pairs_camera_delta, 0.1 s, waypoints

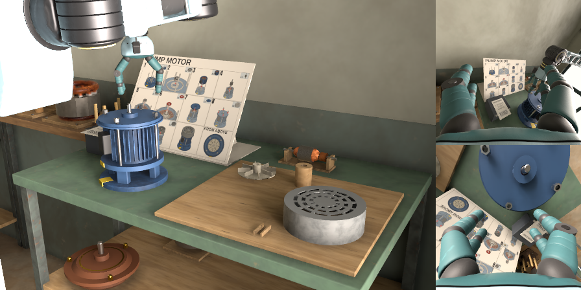R -205 -152 1239, 1 95 31, -99 6 -14, 79, tips 19 -47 132, 19 49 132, -19 47 131, -19 -47 131. L -515 -356 1291, 93 -5 35, 35 -2 -94, 112, tips 19 66 131, 19 -66 131, -19 -66 131, -19 66 131. Base. Camera 472, -1 -95 -32

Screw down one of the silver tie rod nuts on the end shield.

R: position x=-12 y=-3 z=-6 rotation rx=-0.5 ry=-34.8 rz=-11.7 grip=-19 thumb thumb_x=+0 thumb_y=+10 thumb_z=+0 index index_x=+0 index_y=-11 index_z=+0 middle middle_x=+0 middle_y=-12 middle_z=+0 ring ring_x=+0 ring_y=+11 ring_z=+0 | L: position x=+0 y=+0 z=+0 rotation rx=+0.1 ry=+0.0 rz=+0.0 | base forward=+0 left=+0 turn_left=+0.0
